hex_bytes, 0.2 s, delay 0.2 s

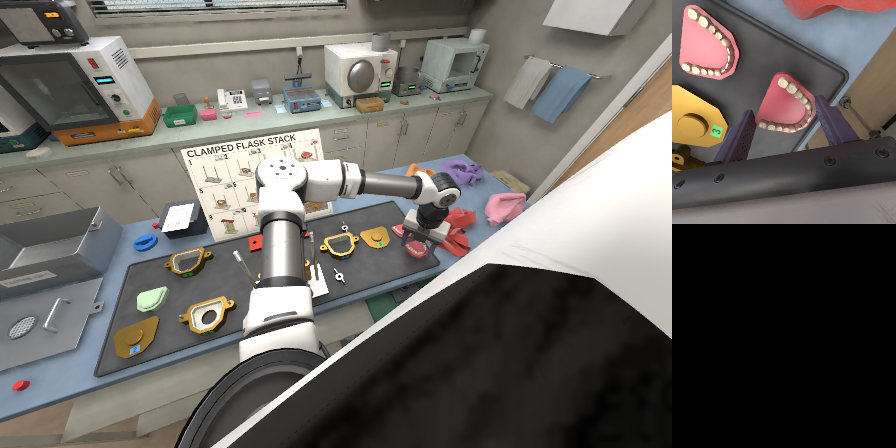R 246 562 402, 0 100 -1, 85 -1 -53, 68. Base. Camera 612, 0 75 66, 100 0 0

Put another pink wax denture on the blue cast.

6C96F862A8008008006B0800800800
